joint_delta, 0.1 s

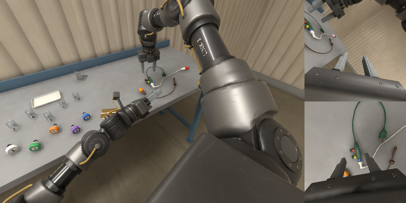R joints -55 147 8 64 -38 43 -25, 621 -574 86, 12 -7 -99, -51 -86 1, 56. L joints 54 -17 -77 76 -7 1 -87, 404 -393 134, 0 -99 13, -74 9 67, 45. Torso joints 634. Camera 108 -61 487, 51 -54 -67, -73 -69 0

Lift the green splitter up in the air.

R482498504493513493496500 L438497515501594461613500 T499
